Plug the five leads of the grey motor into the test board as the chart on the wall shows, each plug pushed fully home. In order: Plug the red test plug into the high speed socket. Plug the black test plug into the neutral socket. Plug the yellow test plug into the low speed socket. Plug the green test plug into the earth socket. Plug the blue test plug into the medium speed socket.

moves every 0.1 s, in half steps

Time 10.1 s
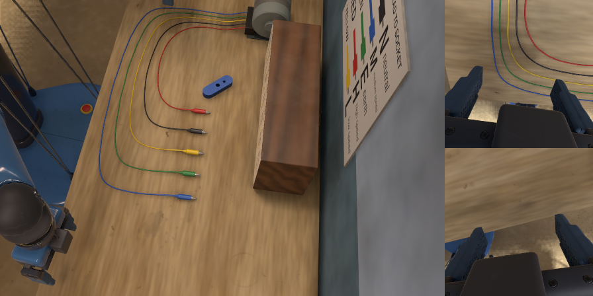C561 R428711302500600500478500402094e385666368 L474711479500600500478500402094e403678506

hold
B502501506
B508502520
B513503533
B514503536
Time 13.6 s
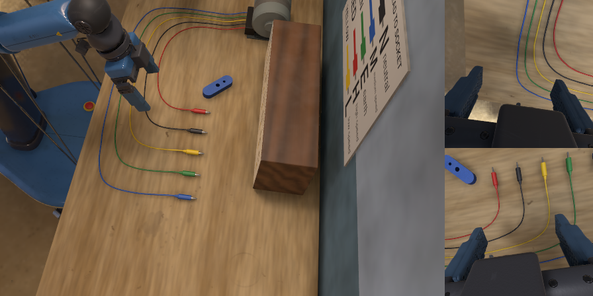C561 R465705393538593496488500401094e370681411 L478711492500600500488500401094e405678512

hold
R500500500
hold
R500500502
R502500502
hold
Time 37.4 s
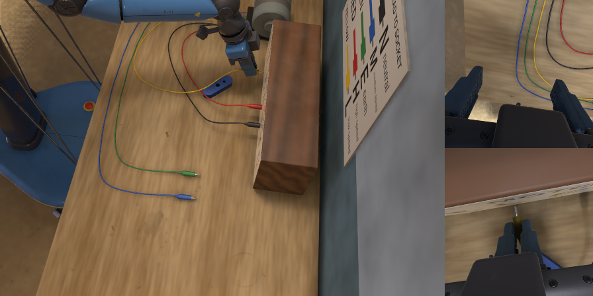C561 R526729427537593495487500401011e426660419 L478712492500600500488500401094e405678512

R512498499
R510500499
R512500499
R514500499
R514500499
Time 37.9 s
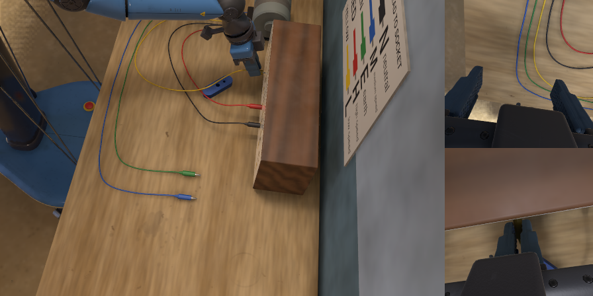C561 R529729427537593495487500401011e430657419 L478711492500600500488500401094e405678512

R516500498
R518500498
R522500498
R522500498
R504502500500500500500
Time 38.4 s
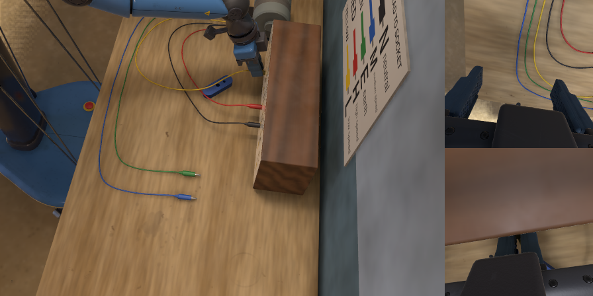C561 R530729426535593495487500401011e433653419 L477711492500600500488500401094e405678512

R504500500500500496500
hold
hold
hold
hold
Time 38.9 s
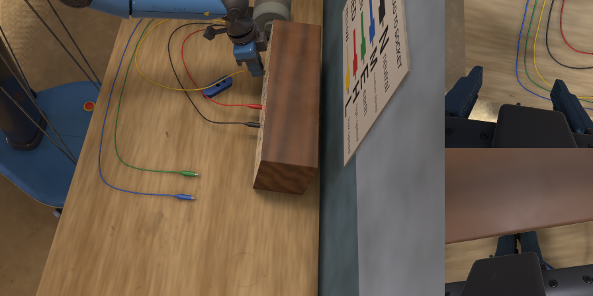C561 R530729426536593495487500401011e432655419 L478711492500600500488500401094e405678512

R500498502
R496498502
R496498502500500498500
hold
hold
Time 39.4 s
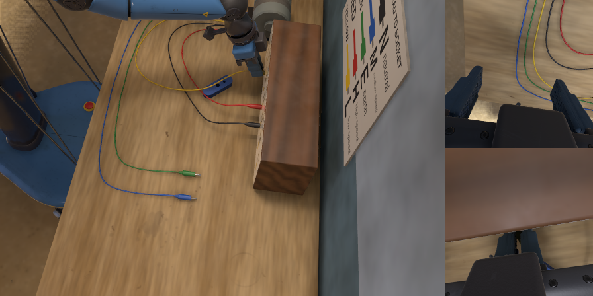C561 R530729426537593495487500401011e431656419 L478712492500600500488500401094e405678512

R496498502500500500516
hold
hold
R496498500
hold
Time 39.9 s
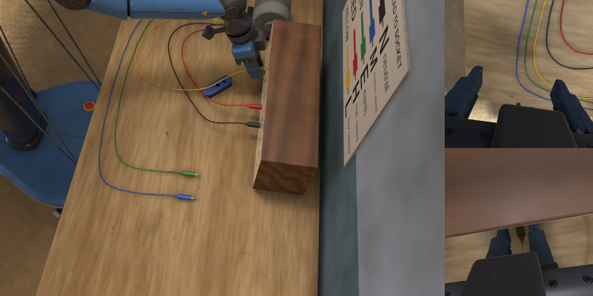C561 R529729427537593495487500401027e430656420 L478711492500600500488500401094e405678512

hold
R491490491
R472470477
R451462457
R437466436
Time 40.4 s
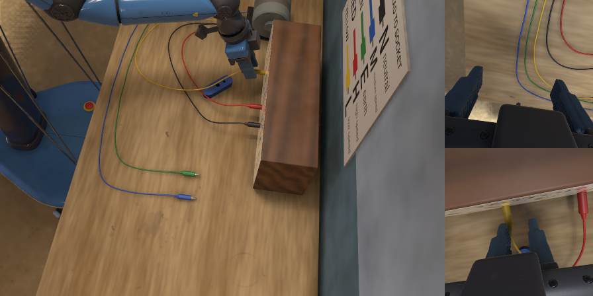C561 R524724422537593495487500401027e422663417 L478712492500600500488500401094e405678512

R434474420
R435484414
R437492412
R439496410
R439498410
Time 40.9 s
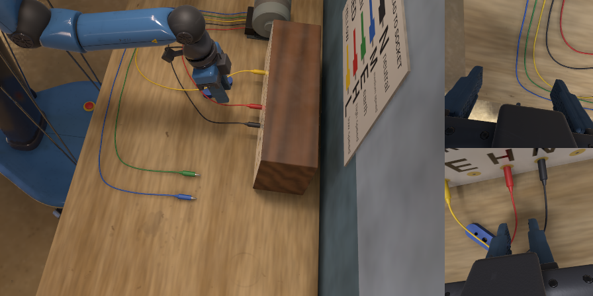C561 R506719398537593495487500401027e405673408 L478712492500600500488500401094e405678512

R437500410
R439504412
R441508410
R441512410
R443516411
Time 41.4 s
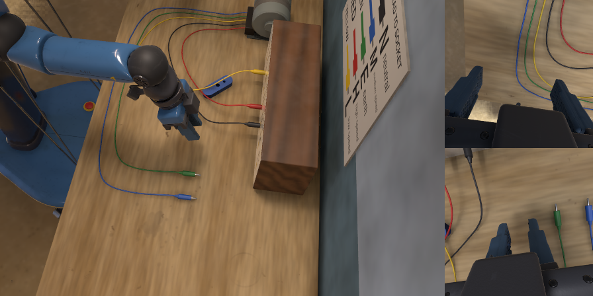C561 R489721373537593495487500401027e392677403 L478711492500600500488500401094e405678512

R450524423
R462532442
R476528464
R491512487
R498502498
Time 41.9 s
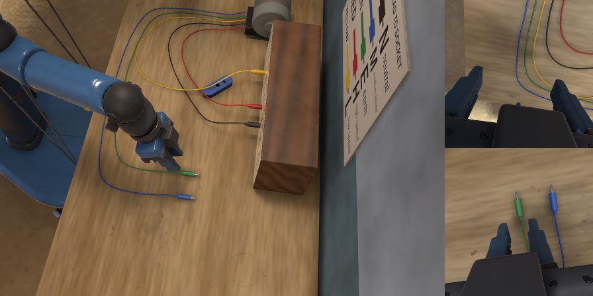C561 R480727359537593495487500401027e388678401 L478711492500600500488500401094e405678512

hold
hold
R516528496
R531554493
R530558495
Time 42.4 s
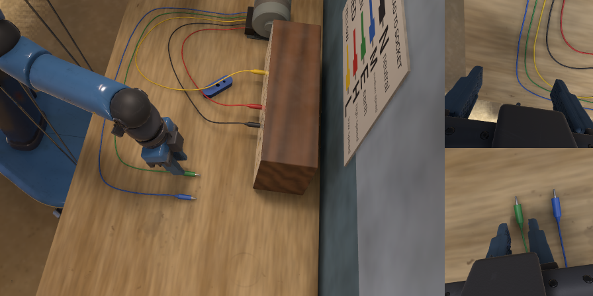C561 R483733359537593495487500401027e391677399 L478711492500600500488500401094e405678512

R522546498
R510526499
hold
hold
R498498500500500500473
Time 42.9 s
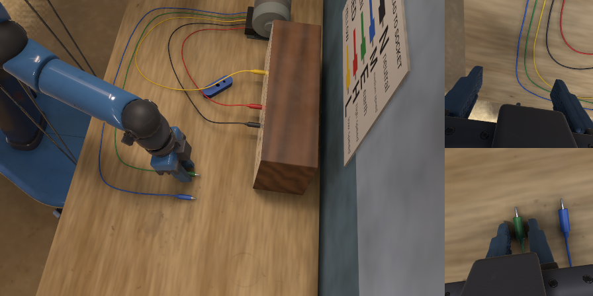C561 R486740358537593495487500401027e394676398 L478712492500600500488500401094e405678512

hold
R500500500
hold
hold
hold
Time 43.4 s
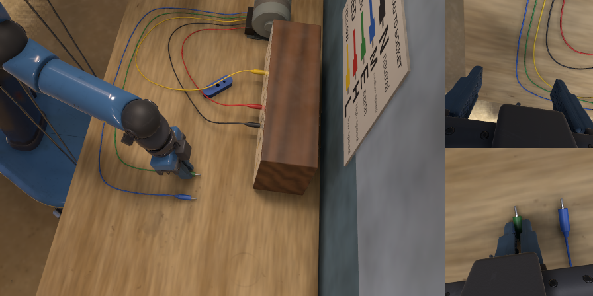C561 R486740358537593495487500401010e394676398 L478712492500600500488500401094e405678512

hold
hold
R503474510
R508448523
R517440547
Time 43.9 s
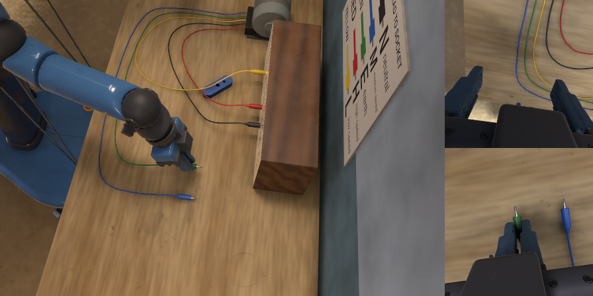C561 R487732362537593495487500401010e393677399 L478712492500600500488500401094e405678512

R525446570
R532458581
R535470587
R539478588
R541486588502500498500
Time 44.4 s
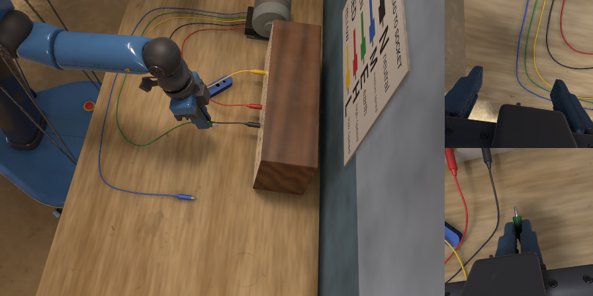C561 R497723385537593494487499401010e397676405 L478712492500600500488500401094e405678512

R541494588
R543500586
R551504585
R556512579
R563520566
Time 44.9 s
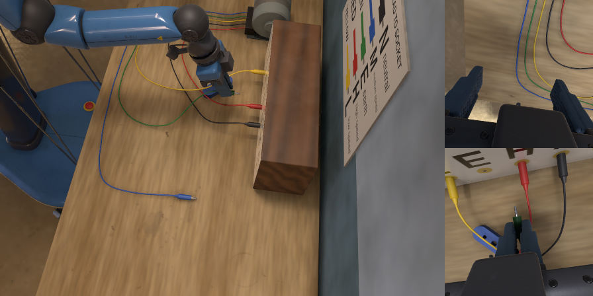C561 R511725409537593495487500401010e407672411 L478711492500600500488500401094e405678512

R566524552
R559518528
R545510507
R524502498
hold
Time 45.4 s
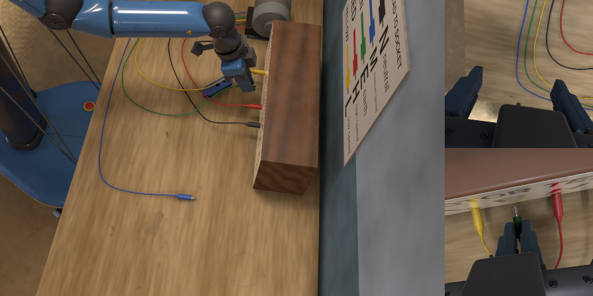C561 R523729414538593495487500401010e422664413 L478712492500600500488500401094e405678512

hold
hold
R500500500
R504502500
R510502499
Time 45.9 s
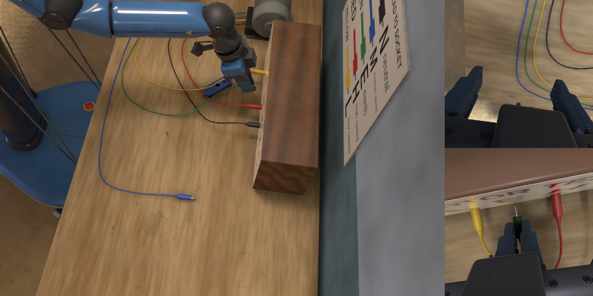C561 R524729414538592495487500401010e422664413 L478712492500600500488500401094e405678512

R512500499
R510500499
R510498499
R512498499
R514500499
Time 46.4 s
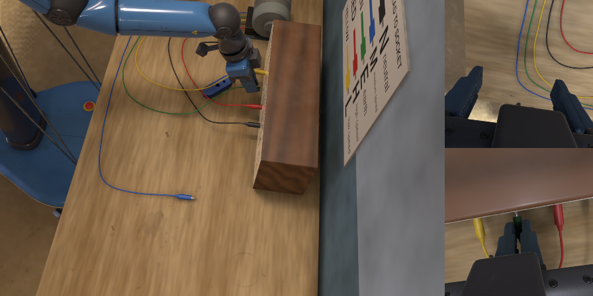C561 R526729413537593495487500401010e426661413 L478711492500600500488500401094e405678512

R514500499
R516500498
R516500496
R520498496
R522498496
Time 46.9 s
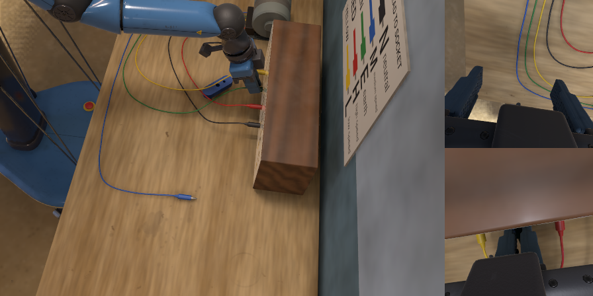C561 R528729413536593495487500401010e429658413 L477711492500600500488500401094e405678512

R524498498
R524498498
R504500500500500496500
R504500498500500496500
hold
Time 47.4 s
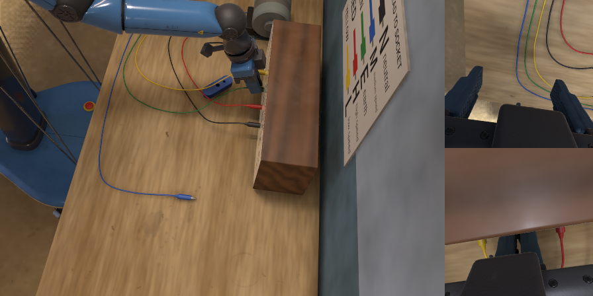C561 R528729413536593495487500401010e429658413 L478711492500600500488500401094e405678512

hold
hold
hold
R500498500500500496500
R496498500
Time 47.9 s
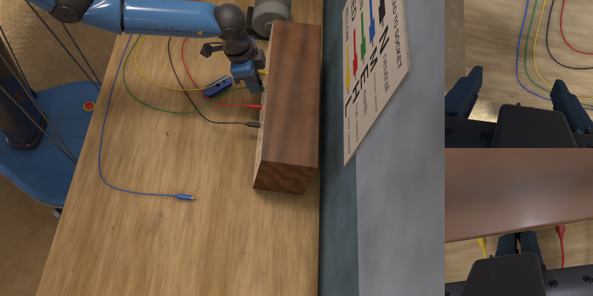C561 R528729413537593495487500401010e428659413 L478712492500600500488500401094e405678512

hold
hold
hold
R496498500500502500517
hold
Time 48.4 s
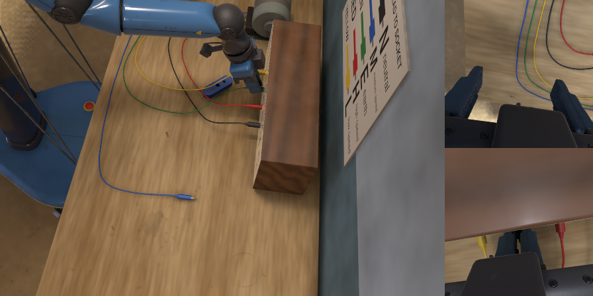C561 R528729413538592495486500401011e428659413 L478712492500600500488500401094e405678512

hold
hold
R498500500
hold
R489490491
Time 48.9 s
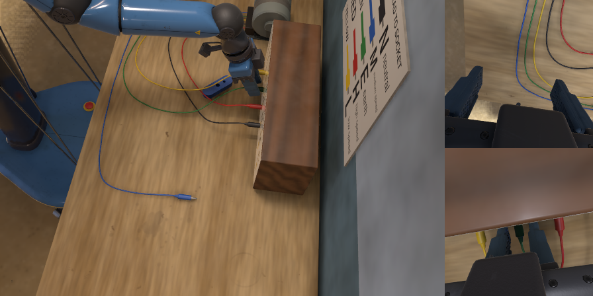C561 R528728413538593495486500401027e427660413 L478712492500600500488500401094e405678512

R470470477
R451462457
R439466434
R433476418
R435484412
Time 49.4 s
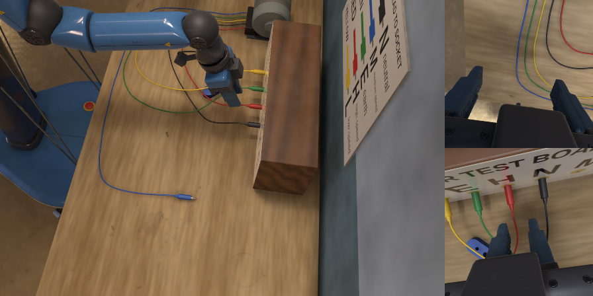C561 R513720397538592495486500401027e413670408 L478711492500600500488500401094e405678512

R437490410
R438496408
R439500410
R437502410
R438504408
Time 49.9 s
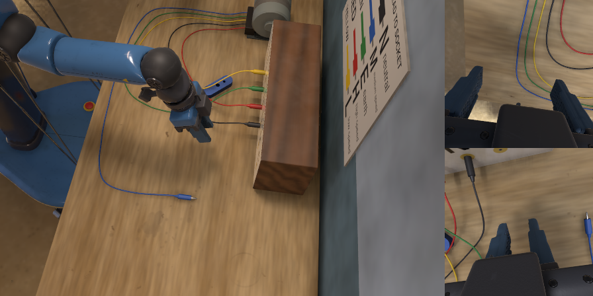C561 R495719371538592495486501401027e399675401 L478712492500600500488500401094e405678512

R441506410
R441512410
R441518410
R448526423
R460532440
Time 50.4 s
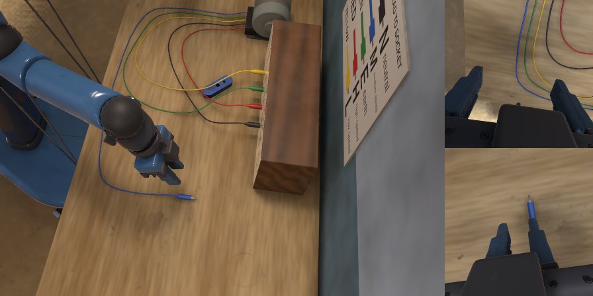C561 R480725348538592495486501401027e392676396 L478711492500600500488500401094e405678512

R476526462
R490512485
hold
hold
hold
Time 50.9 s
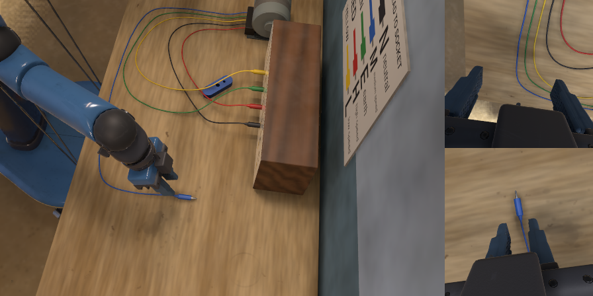C561 R478727345538593495486500401027e391676395 L478712492500600500488500401094e405678512

hold
R510514497
R522532496500500502500
R526544495
R524546496
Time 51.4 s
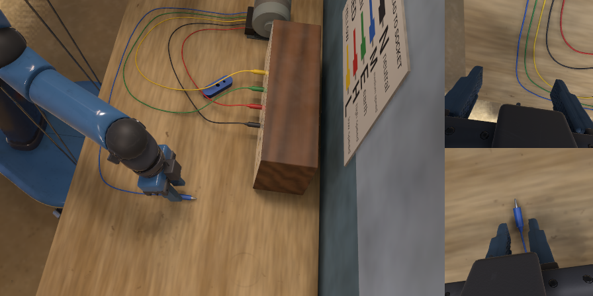C561 R482735344537593495486500401027e395675393 L478711492500600500488500401094e405678512

R518538498498498500500
R510524499
R502512500
hold
hold
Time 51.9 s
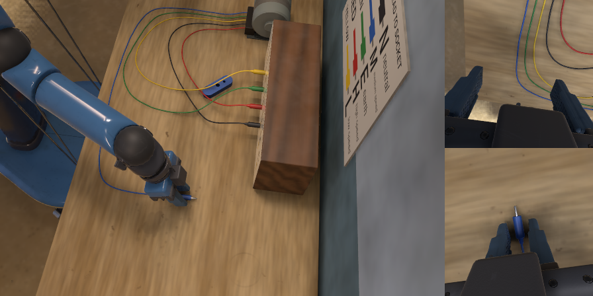C561 R484740343537593495487499401027e397674391 L478711492500600500488500401094e405678512

R500500500500500500473
R500500500
hold
hold
hold
hold
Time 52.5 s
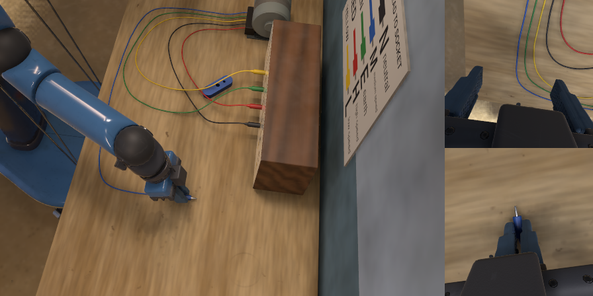C561 R484740343537593495487499401010e397674391 L478711492500600500488500401094e405678512

hold
hold
R507476511
R515454525
R527454548
R539462566
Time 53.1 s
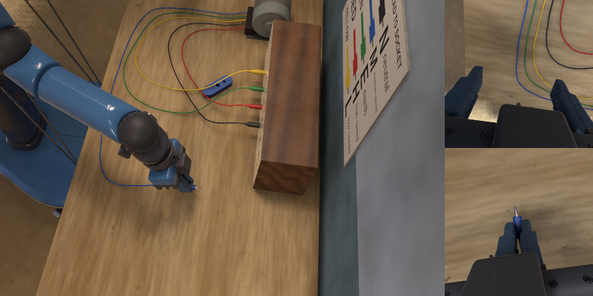C561 R487732349537593495487499401010e398674394 L478711492500600500488500401094e405678512

R548472574
R554482575
R560492572502500498500
R565496564
R572500551
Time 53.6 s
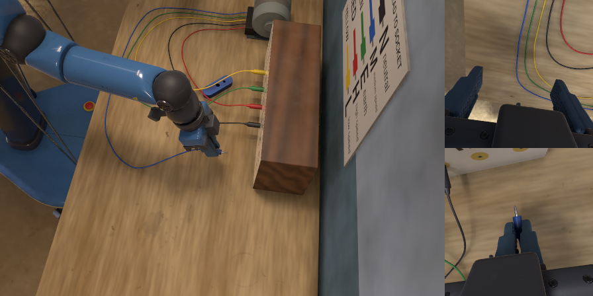C561 R503728369537593495487500401010e406672398 L478712492500600500488500401094e405678512

R576502535
R562502516
R545500504
R522498498
hold
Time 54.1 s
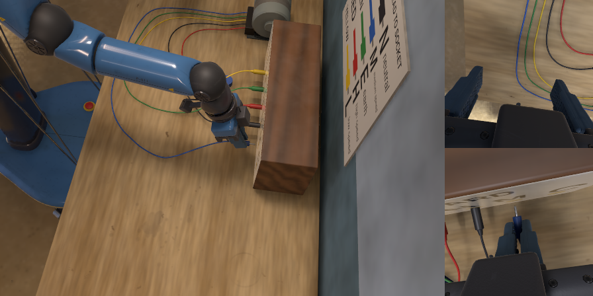C561 R518729374537593495487500401010e419664397 L478712492500600500488500401094e405678512

hold
hold
R500500500
hold
R502500500
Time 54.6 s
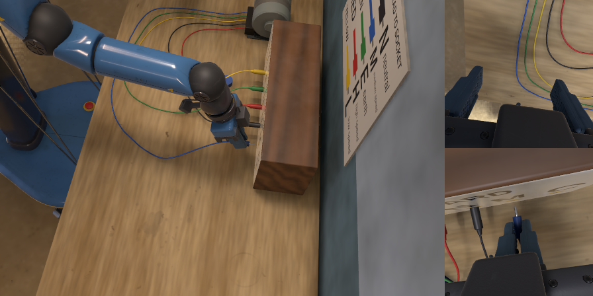C561 R518729373537593495487500401010e419664397 L478712492500600500488500401094e405678512

R506502501
R510502501
R512498499
R510498499
R510500499
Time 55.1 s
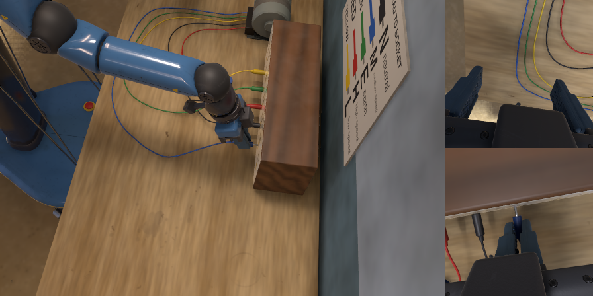C561 R520729373537593495487500401010e422662397 L478711492500600500488500401094e405678512

R514500499
R518500496
R518502498
R516502498
R518500498
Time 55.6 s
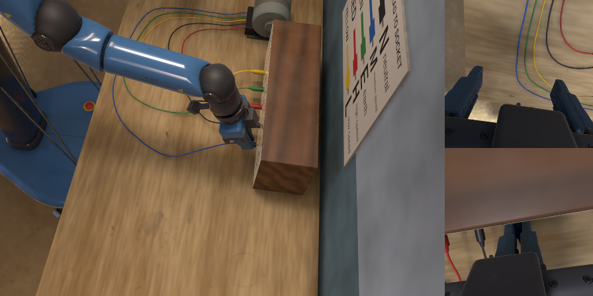C561 R522729373536593495487500401010e425660396 L478711492500600500488500401094e405678512

R520498498
R524498496
R528498495
R528500495
R504502500500500498500
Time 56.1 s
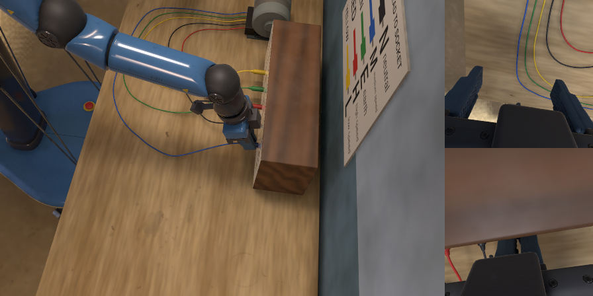C561 R523729373535594496487500401011e428657395 L477711492500600500488500401094e405678512

R502500500500500496500
hold
hold
hold
hold
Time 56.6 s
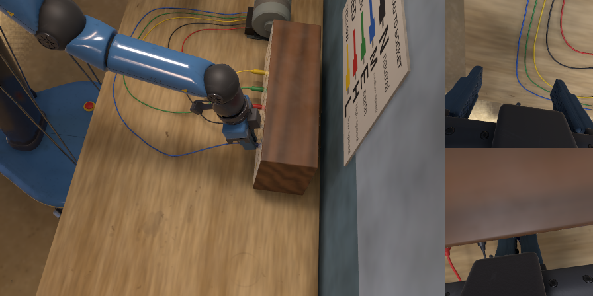C561 R523729373536593495487500401010e427658396 L478711492500600500488500401094e405678512

R500498502500500496500
R496498502
hold
hold
hold
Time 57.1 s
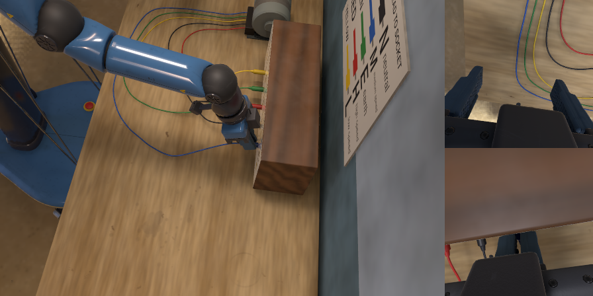C561 R523729373537593495487500401010e425660396 L478712492500600500488500401094e405678512

R496498502500500500517
hold
hold
hold
hold
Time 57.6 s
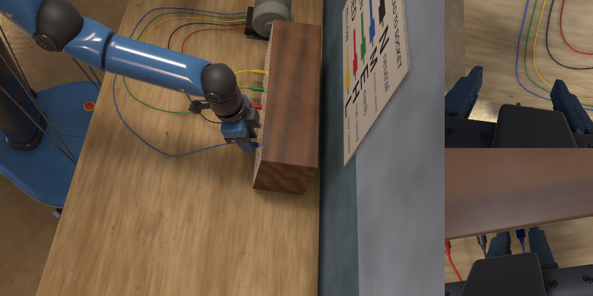C561 R523729373537593495487500401027e425660396 L478711492500600500488500401094e405678512

hold
R490488503
R471466513
R450450527500500500540
R432446543500500500540
